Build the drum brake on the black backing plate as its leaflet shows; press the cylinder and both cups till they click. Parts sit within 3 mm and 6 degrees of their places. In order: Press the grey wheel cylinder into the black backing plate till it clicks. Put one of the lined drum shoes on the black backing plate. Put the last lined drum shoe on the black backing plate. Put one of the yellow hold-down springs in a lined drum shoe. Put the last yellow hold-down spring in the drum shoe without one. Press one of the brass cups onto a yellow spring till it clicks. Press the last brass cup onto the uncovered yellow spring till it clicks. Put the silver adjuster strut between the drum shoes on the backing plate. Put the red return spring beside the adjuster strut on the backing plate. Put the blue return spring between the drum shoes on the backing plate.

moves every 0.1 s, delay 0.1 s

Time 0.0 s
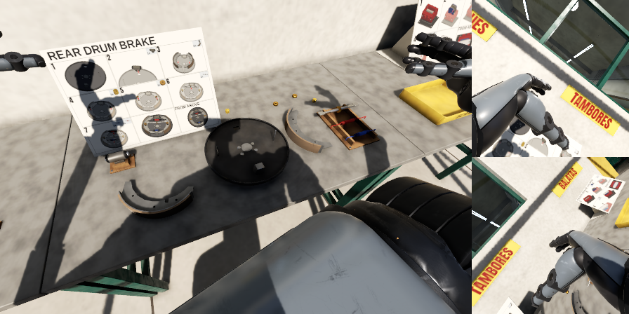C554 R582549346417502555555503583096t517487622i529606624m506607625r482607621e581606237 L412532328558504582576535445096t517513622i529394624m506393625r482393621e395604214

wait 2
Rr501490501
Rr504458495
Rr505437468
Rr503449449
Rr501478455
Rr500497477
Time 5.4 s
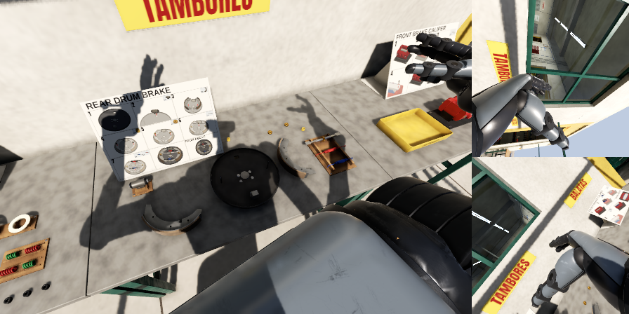C554 R582549345417502555555503583096t517487622i529606624m506607625r487540567e581606237 L430493318561423519512485402096t517513622i529394623m506393625r482393621e389593229

L483483520487523464500
L482489527485522463500
L482496533483521463500
L483503539480520463500e493480511
L485512544477519464500
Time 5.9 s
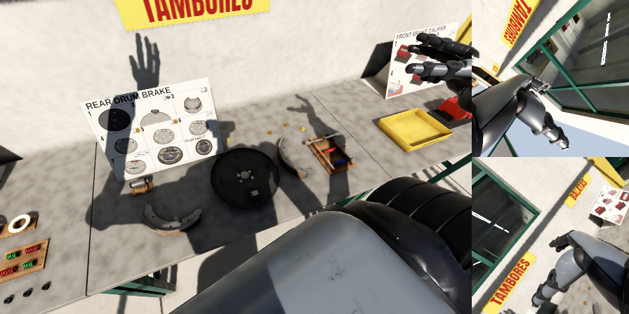C554 R582549345417502555555503583096t517487622i529606624m506607625r487540567e581606237 L420485331508404526456473415096t517513622i529394623m506393625r482393621e387585237

R500500500 L489522549475518464500
L492529549473516464500e497481513
L497537548471514465500
L502544545470512467500
L503549539469510467500e497479509
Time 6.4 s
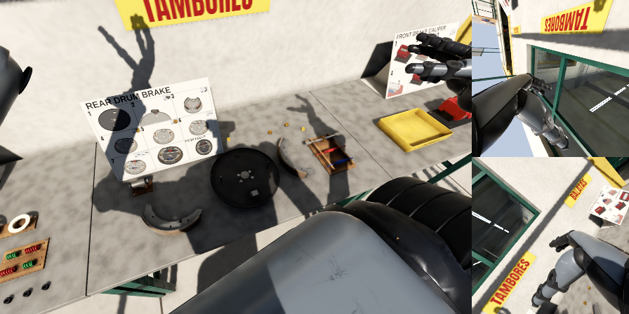C554 R582549346417502555555503583096t517487622i529606624m506607625r487540567e581606237 L413498358467437570417485447096t517513622i529394623m506393625r482393621e385575244

L503554533468508467500e497481507
L503558525468507468500e497483505
L500560517468505469500
L498559509468502468500
L495558502469500468500
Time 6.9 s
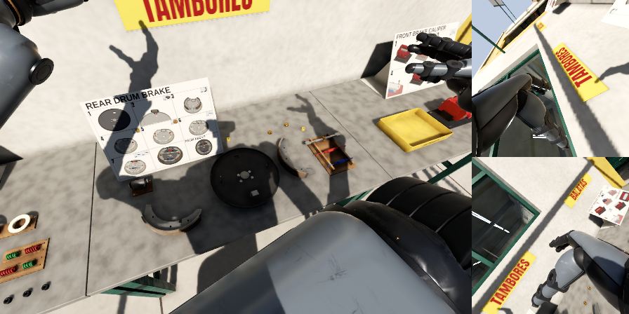C554 R582549346417502555555503583096t517487622i529606624m506607625r487540567e581606237 L414531375462510592409513461096t517513622i529394623m506393625r482393621e384567247

L494554496471500468500e496494496
L493549490473499467500e495497493
L493543486475497467500e495499492
L494539483476497468500e496503491
L495533481478497470500e496504491
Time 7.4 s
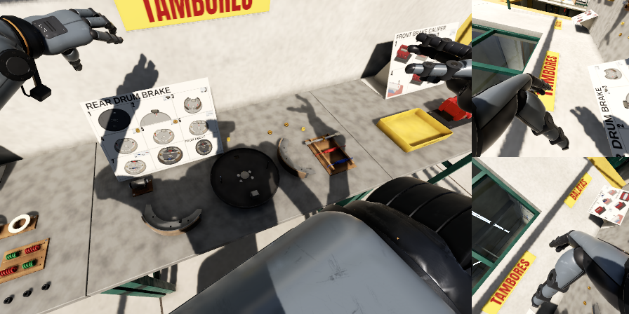C554 R582549346417502555555503583096t517487622i529606624m506607625r487540567e581606237 L412561372487571569427540445096t517513622i529394623m506393625r482393621e382565245

L496527481480497471500e496504490
L497520482482498473500e497504491
L498516482484498475500e497504491
L499511483486498477500
L499508485488499480500
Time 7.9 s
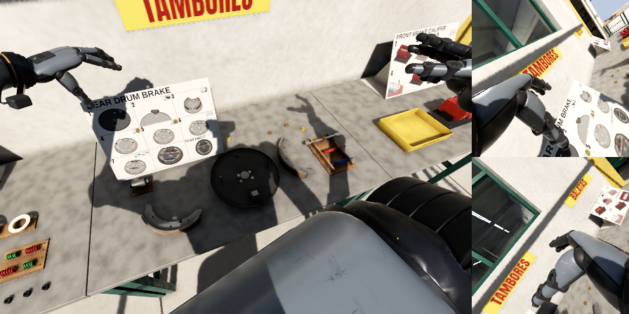C554 R582549346417502555555503583096t517487622i529606624m506607625r487540567e581606237 L411576361527588540454548425096t517513622i529394623m506393625r482393621e380568239

L499505487490499482500e498503494
L500504489491499485500
L500502491493500488500
L500501493494500490500
L500501495496500493500
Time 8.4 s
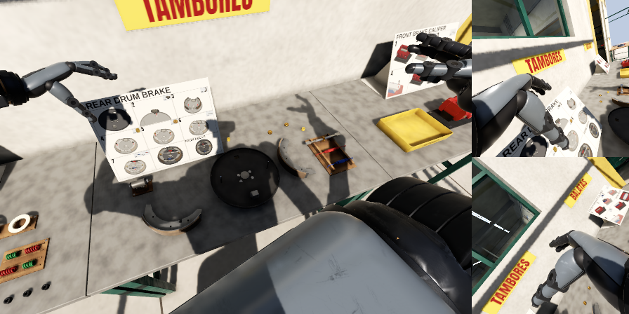C554 R582549346417502555555503583096t517487622i529606624m506607625r487540567e581606237 L412578354553581525470545416096t517513622i529394623m506393625r482393621e379570236

L500500497498500496500
hold
hold
hold
R500500501
R498501502499499503500
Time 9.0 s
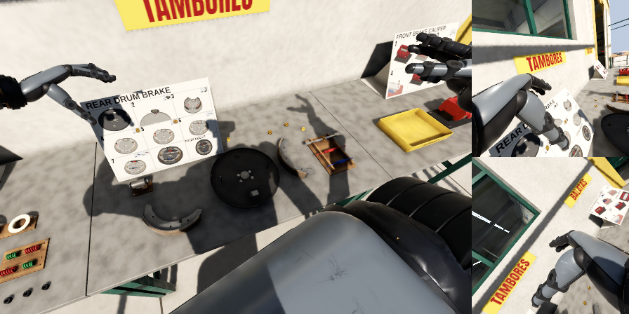C554 R582549346417502555555503583096t517487622i529606624m506607625r487540567e581606237 L412578352559578522473544414096t517513622i529394623m506393625r482393621e379571235

R496502505498498506500
R493504508497497509500
R490505511496496512500
R487507514495494516500
R484508517494493519500
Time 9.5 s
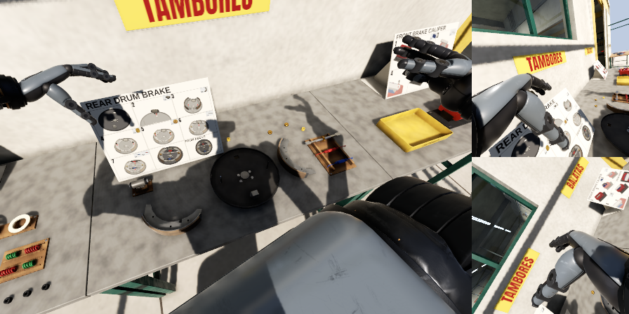C554 R578551350414491551549516586096t517487622i529606624m506607625r487540567e581607239 L412578352559578522473544414096t517513622i529394623m506393625r482393621e379571235

R481510520492492521500
R477512522489491523500
R472514523487490526500
R467516525484488528500
R462518526482487529500
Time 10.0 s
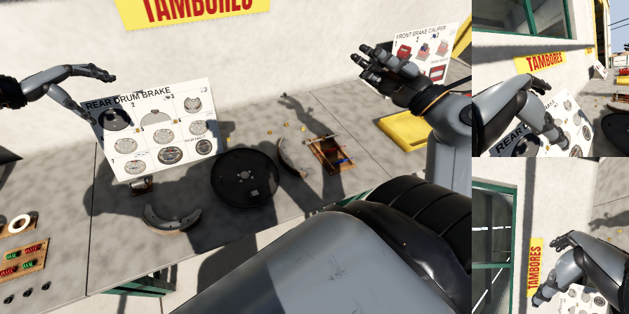C554 R566556361417462541520548585096t517487622i529606623m506607625r487540567e581610246 L412578352559578522473544414096t517513622i529394623m506393625r482393621e379571235

R456520526479486529500
R450523525476485530500
R444526523472484530500
R438529520469483529500
R431532516467482528500
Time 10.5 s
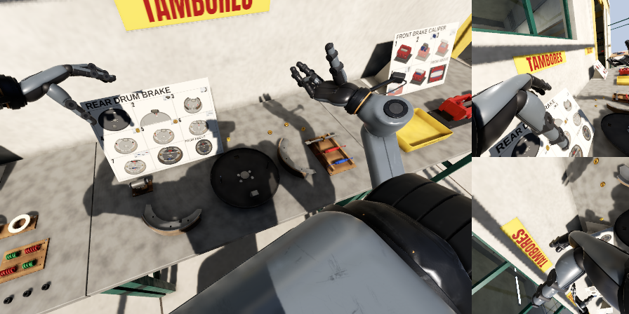C554 R539568374435437543463576554096t517487622i529606623m506607625r487540567e580613256 L412578352559578522473544414096t517513622i529394623m506393625r482393621e379571235

R426536510463481526500
R421539503460481523500
R418542494458481520500
R417544486456481517500
R421543483454484516500
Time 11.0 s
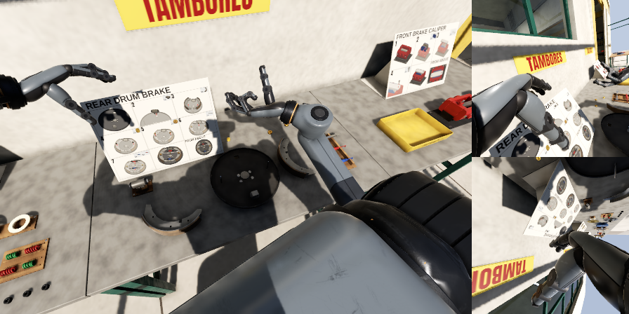C554 R498589376444450566423561480096t517487622i529606623m506607625r487540567e576615269 L412578352559578522473544414096t517513622i529394623m506393625r482393621e379571235

R430537487453491516500e491500525
R439530494452498518500e489500525
R445525501452504519500e485501525
R450523504452508519500e481502525
R452522503452510519500e480501524
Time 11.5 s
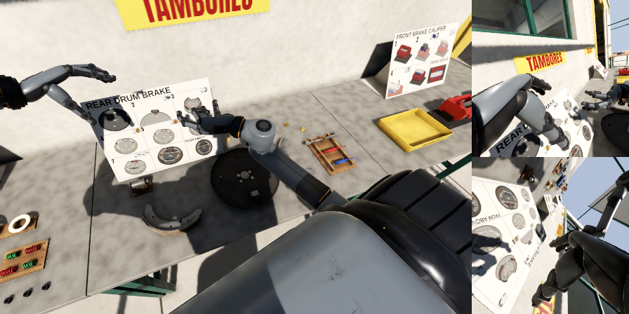C554 R463609373448500586415495448096t517487622i529606623m506607625r487540567e569616282 L412578352559578522473544414096t517513622i529394623m506393625r482393621e379571235

R454522499453512519500e480500523
R457523495455513519500e480498522
R460524492458513518500e480497521
R463525489460514517500e479496521
R466525488463515515500e480495521
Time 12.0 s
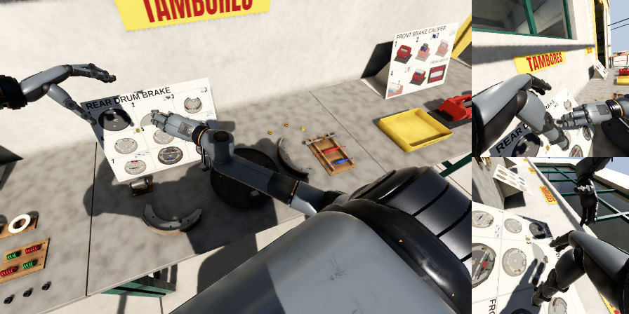C554 R440624370458553573420440498096t517487622i529606623m506607625r487540567e557616293 L412578352559578522473544414096t517513622i529394623m506393625r482393621e379571235

R470524487466516515500e480494520
R473521486469518514500e479493519
R475516485472519513500e476492520
R475510483476518511500e474490520
R474504481480516508500e471489519
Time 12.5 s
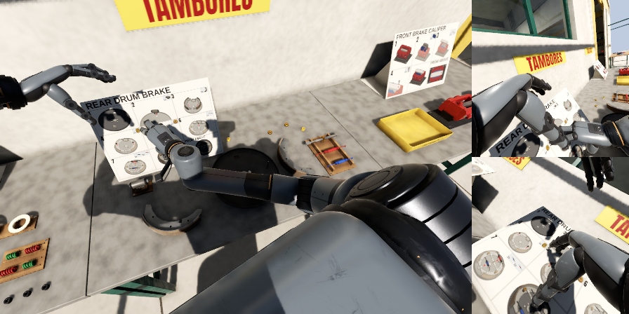C554 R424636362460579547447438558096t517487622i529606623m506607625r487540567e545613304 L412578352559578522473544414096t517513622i529394623m506393625r482393621e379571235

R473499478483513503500e469487518
R475498475486510499500e468485517
R479498473489508496500e470484515
R484499473491507494500e472485512
R488499473492506493500e474485510
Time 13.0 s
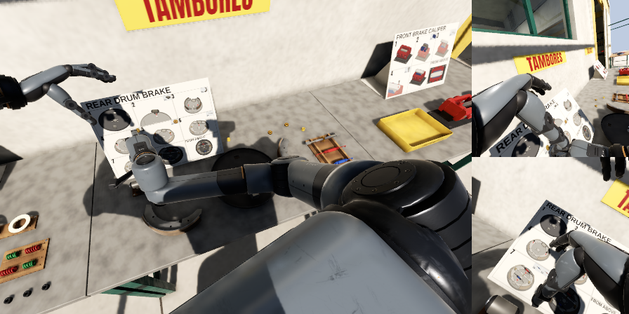C554 R412636349467589533464456582096t517487622i529606623m506607625r487540567e529606313 L412578352559578522473544414096t517513622i529394623m506393625r482393621e379571235

R493500476494505492500e477485509
R496500479496504492500e480486507
R499501482497504492500e483488506
R500500485498504493500e485489505
R501500488499503494500e488491503
